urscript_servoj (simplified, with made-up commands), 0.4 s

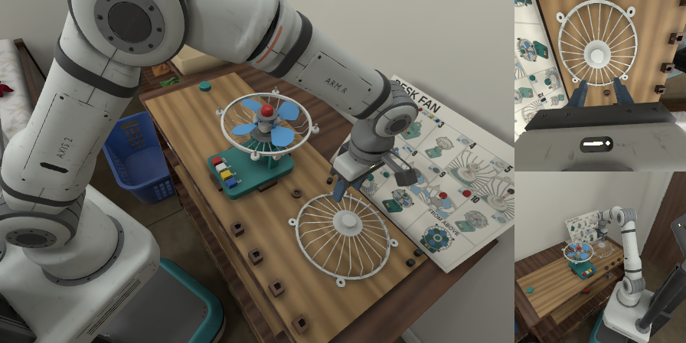R joints 45 32 90 0 57 66, 469 -411 172, 0 0 -100, -93 36 0, 49. Torso joints 475. Base. Camera 54 -438 674, 53 34 -78, 57 -82 3
servoj([0.7888, 0.5668, 1.5711, 0.0043, 1.0024, 1.1443])
rq_move(142)
set_torso([0.475])
set_base([0.000, 0.000, 0.0000])

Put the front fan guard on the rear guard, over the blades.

servoj([0.8399, 0.6719, 1.5442, 0.0047, 0.9242, 1.1188])
set_base([0.000, 0.000, -0.0005])
